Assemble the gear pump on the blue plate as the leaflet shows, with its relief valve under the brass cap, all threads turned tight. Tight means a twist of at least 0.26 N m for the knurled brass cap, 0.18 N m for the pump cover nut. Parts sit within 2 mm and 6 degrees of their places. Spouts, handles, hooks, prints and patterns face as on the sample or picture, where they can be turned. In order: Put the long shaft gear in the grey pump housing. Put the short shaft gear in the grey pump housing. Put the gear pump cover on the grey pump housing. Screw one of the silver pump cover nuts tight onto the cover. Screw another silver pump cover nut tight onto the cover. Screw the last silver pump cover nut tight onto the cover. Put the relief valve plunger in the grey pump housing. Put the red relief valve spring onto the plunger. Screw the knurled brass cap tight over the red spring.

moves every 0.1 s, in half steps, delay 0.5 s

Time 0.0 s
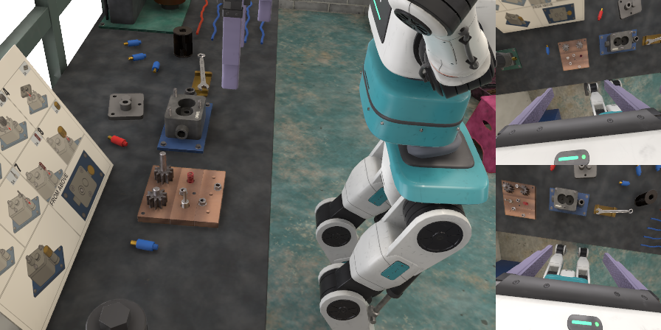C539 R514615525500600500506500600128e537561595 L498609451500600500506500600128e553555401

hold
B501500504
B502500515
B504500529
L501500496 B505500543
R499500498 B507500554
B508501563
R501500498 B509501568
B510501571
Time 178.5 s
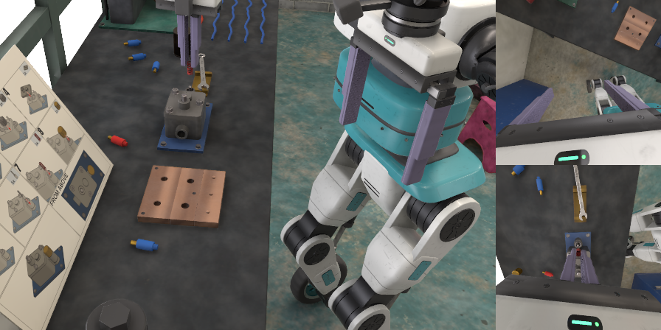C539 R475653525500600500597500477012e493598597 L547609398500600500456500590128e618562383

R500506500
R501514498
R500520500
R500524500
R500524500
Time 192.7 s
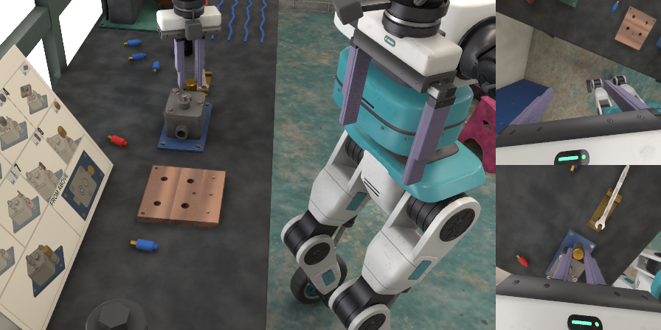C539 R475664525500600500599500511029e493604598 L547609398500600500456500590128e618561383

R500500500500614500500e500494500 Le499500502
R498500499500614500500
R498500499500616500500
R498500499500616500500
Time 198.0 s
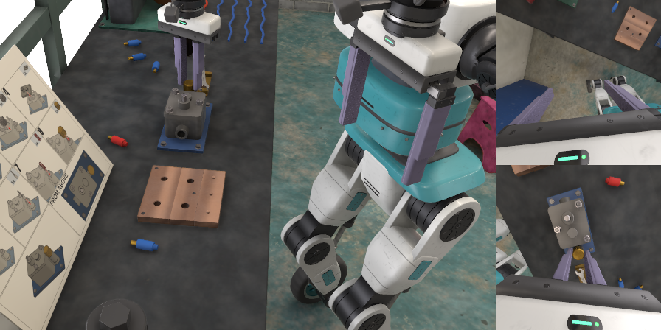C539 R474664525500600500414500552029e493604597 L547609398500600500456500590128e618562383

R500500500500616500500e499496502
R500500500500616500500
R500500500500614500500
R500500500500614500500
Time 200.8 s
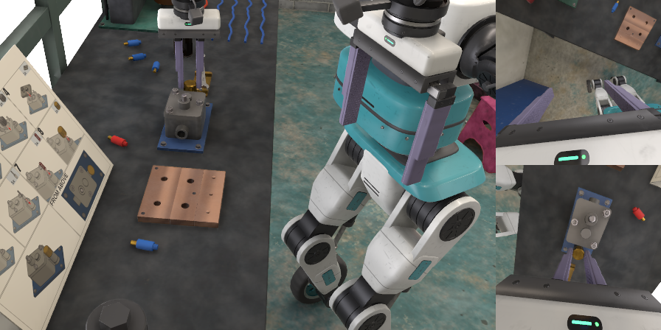C539 R475664525500600500400500491029e493603597 L547609398500600500456500590128e618561383

hold
R500500500
R501500498500492500500
R501500498500450500500
R500500500500406500500
R500500500500388500500e501496502 Le499500502
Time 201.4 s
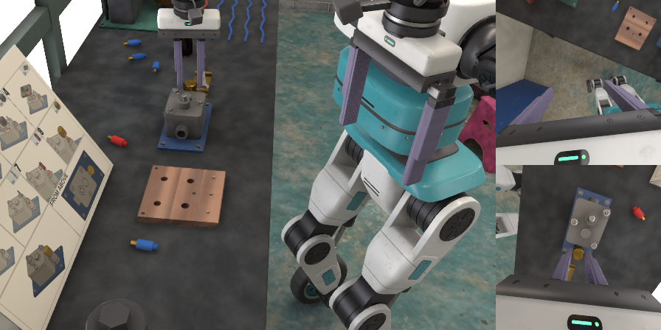C539 R474664525500600500400500491036e493603597 L547609398500600500456500590128e618561383

R500500500500386500500
R500500500500386500500
R500500500500386500500
R500500500500384500500
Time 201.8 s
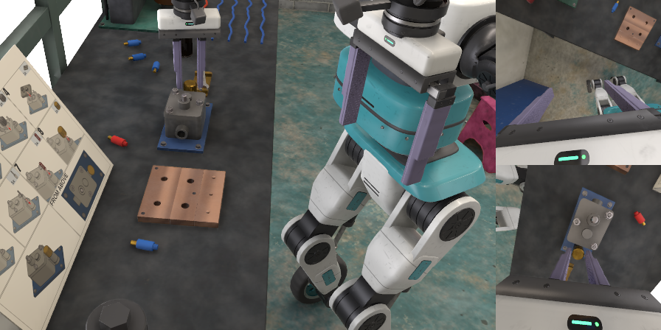C539 R474664525500600500406500465036e493603597 L547609398500600500456500590128e618561383

R500500500500384500500e503498503
R500500500500386500500
R500500500500386500500
R500500500500384500500
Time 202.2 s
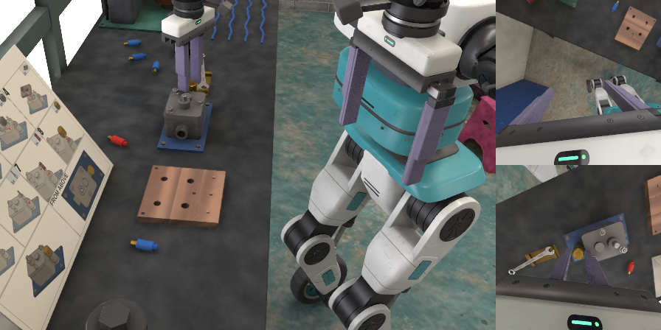C539 R474664525500600500466500406036e493603597 L547609398500600500456500590128e618561383

R500500500500384500500
R500500500500386500500e500496500
R500500500500386500500
R500498500500386500500
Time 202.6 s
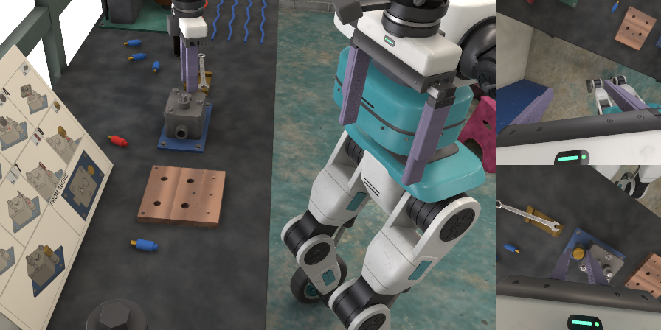C539 R474664525500600500551500414036e493603597 L547609398500600500456500590128e618561383

R500500500500386500500
R500500500500384500500
R500500500500384500500e498498499
R500500500500386500500
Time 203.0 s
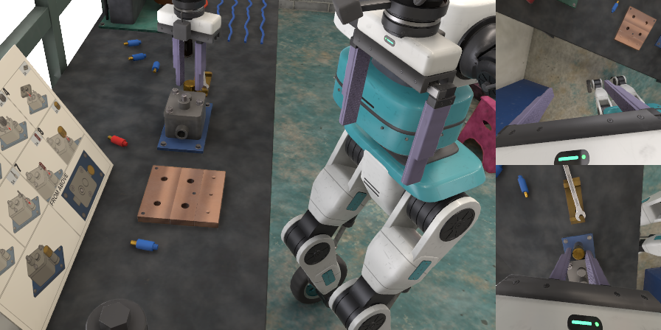C539 R474664525500600500599500485036e493603597 L547609398500600500456500590128e618561383

R500500500502386501500
R500498500502384501500
R500500500501384498500
R500500500501386498500e499496502
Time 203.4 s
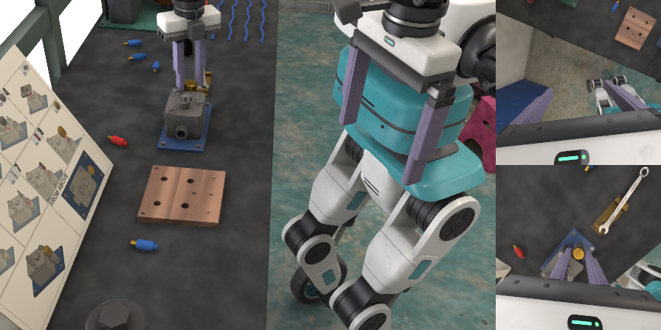C539 R474664525500600500575500567036e493603598 L547609398500600500456500590128e618561383

R500500500500386500500
R500500500500386500500
R499500502500394500464
R500500500500434500500
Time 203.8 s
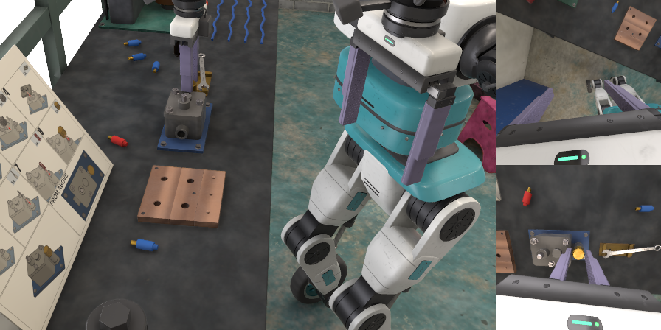C539 R474664525500600500496500600036e493604597 L547609398500600500456500590128e618561383

R500500500500476500500
hold
hold
hold
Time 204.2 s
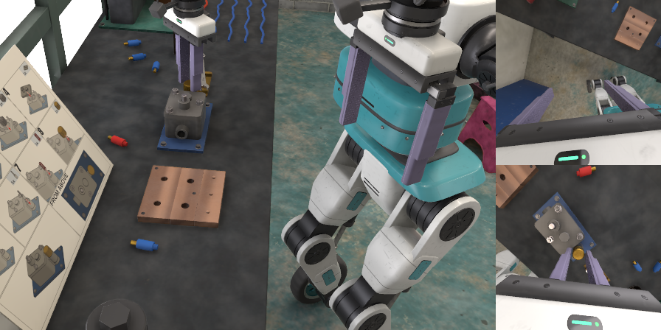C539 R474664525500600500421500562036e493604597 L547609398500600500456500590128e618561383

R500500500499510502500
R500500500499548502500
R500500500500586500500e498494499
R500500500500604500500
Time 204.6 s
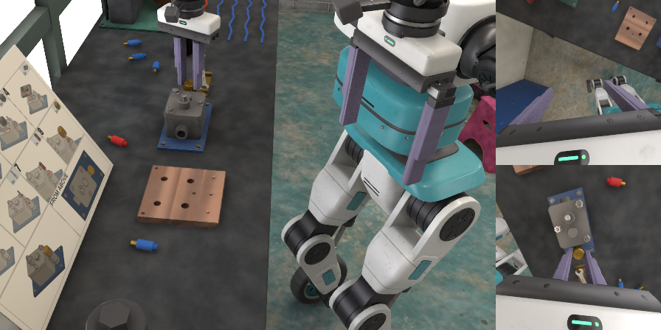C539 R475664525500600500410500545029e493604597 L547609398500600500456500590128e618561383

R500500500500608500500
R500500500500608500500
R500500500500608500500
R500500500500608500500e498494499
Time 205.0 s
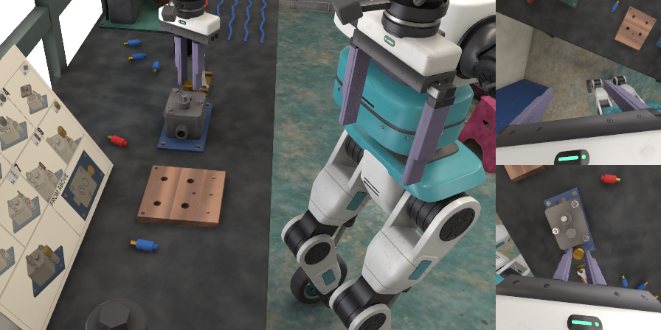C539 R475664525500600500425500566029e493604597 L547609398500600500456500590128e618561383

R500500500500608500500
R500500500500608500500
R500500500500608500500
R500500500500608500500
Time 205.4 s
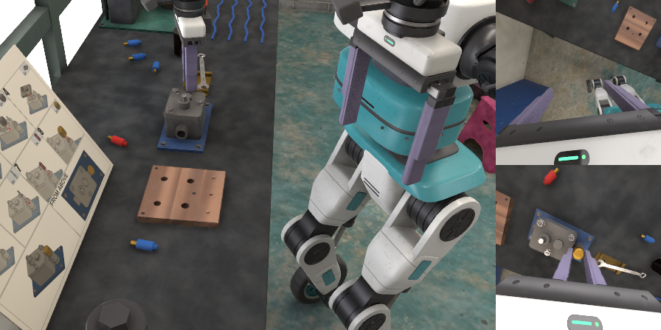C539 R474664525500600500497500600029e493604597 L547609398500600500456500590128e618561383

R500500500500608500500e498496499
R500500500500608500500
R498500499500608500500
R498500499500608500500
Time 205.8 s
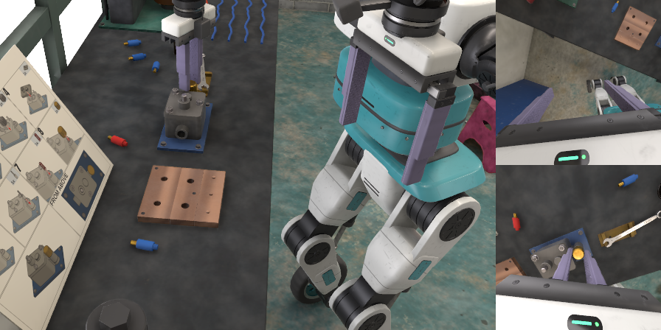C539 R474664525500600500571500570029e493604597 L547609398500600500456500590128e618561383

R498500499500608500500e500494500 Le499500502
R498500499500608500500
R498500499500610500500
R498500499500610500500
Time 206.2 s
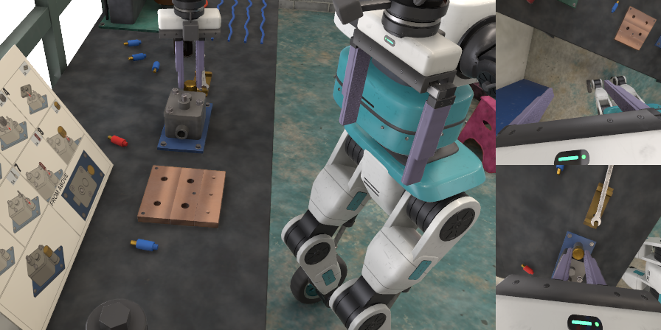C539 R475664525500600500600500495029e493603597 L547609398500600500456500590128e618561383

R498500499500608500500
R498500499499608502500e502496501
R498500499499608502500
R498500499500608500500
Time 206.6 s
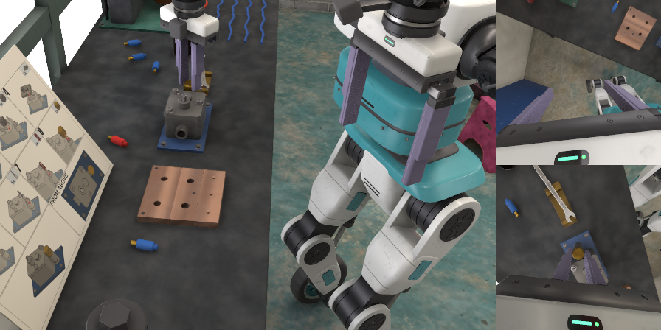C539 R475664525500600500564500423029e493603597 L547609398500600500456500590128e618561383

R498500499500600500500
R498500499500562500500
R498500499500522500500
hold
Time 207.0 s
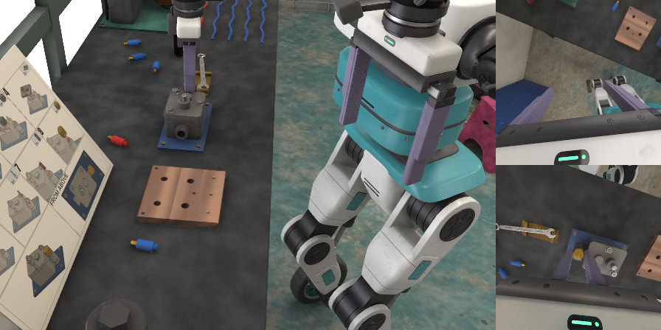C539 R475664525500600500486500401029e493603597 L547609398500600500456500590128e618561383

hold
R498500499499540502500e502494501
R498500499499582502500
R498500499500596500500
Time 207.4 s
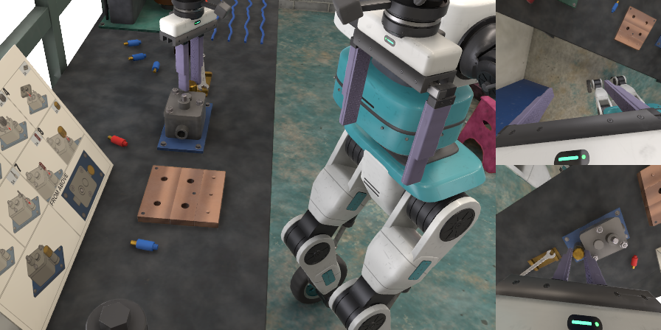C539 R475665525500600500434500425029e493603597 L547609398500600500456500590128e618561383

R498500499500592500500
R498500499500558500500
hold
hold
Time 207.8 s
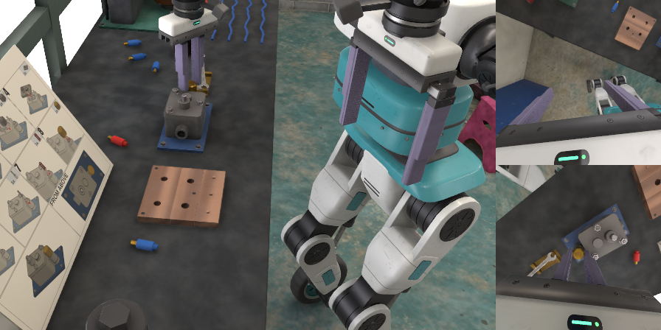C539 R475665525500600500419500442029e493602597 L547609398500600500456500590128e618561383

hold
R498500499500500500510
R498500499500500500507
hold
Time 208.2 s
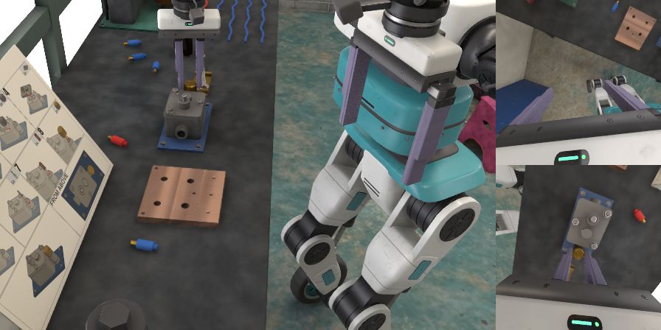C539 R475665525500600500400500491029e493603597 L547609398500600500456500590128e618561383

R500500500500498500500
R502500501500474500500
R502500501500432500500e502494501
R500500500500404500500
R500498500500396500500
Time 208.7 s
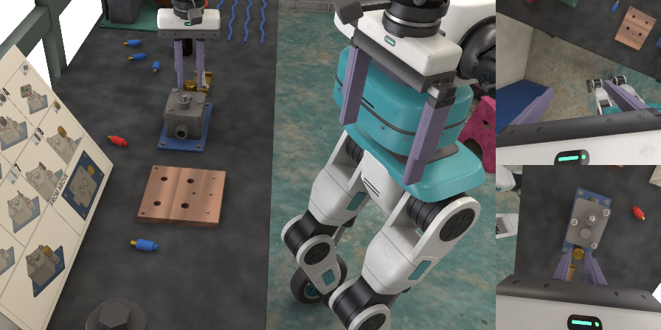C539 R474665525500600500400500492039e493603597 L547609398500600500456500590128e618561383

R500500500500396500500
R500500500500396500500
R500500500500394500500
R500500500500394500500e502494501
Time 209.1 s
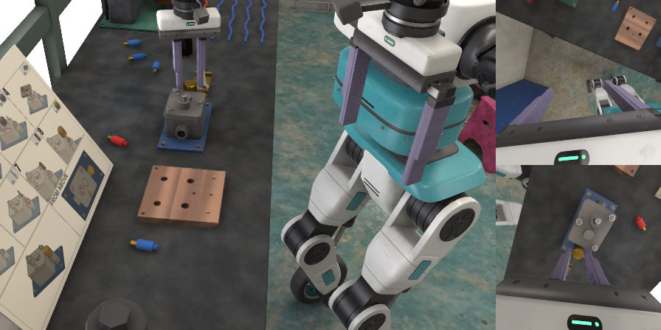C539 R474665525500600500409500459036e493602597 L547609398500600500456500590128e618561383

R500500500500394500500
R500500500500396500500
R500500500500396500500
R500500500498394499500
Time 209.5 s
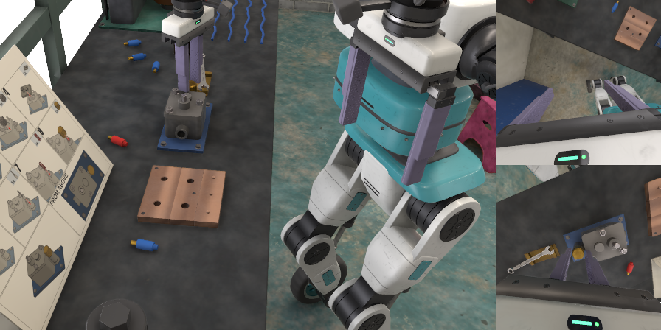C539 R474664525500600500466500406036e493603597 L547609398500600500456500590128e618561383

R500500500500394500500
R500500500500396500500
R500500500500396500500e503498503
R500500500500396500500
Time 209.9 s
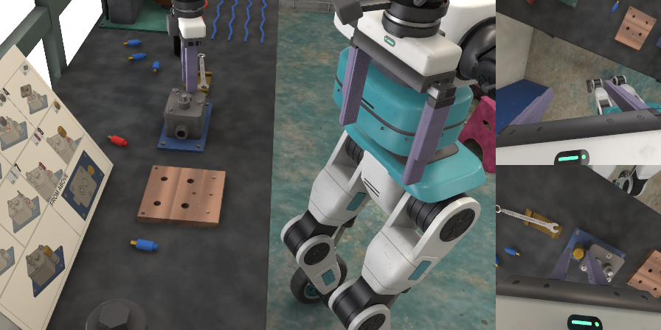C539 R474664525500600501545500411036e493603597 L547609398500600500456500590128e618561383

R500498500500394500500
R500500500500394500500
R500500500500420500464
R500500500500462500500
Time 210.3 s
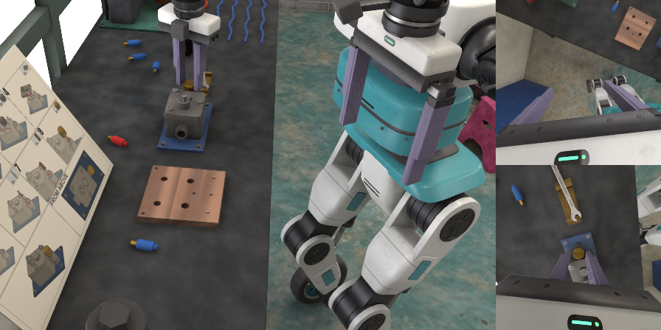C539 R474664525500600500596500471036e493603597 L547609398500600500456500590128e618561383

R500500500
hold
hold
hold
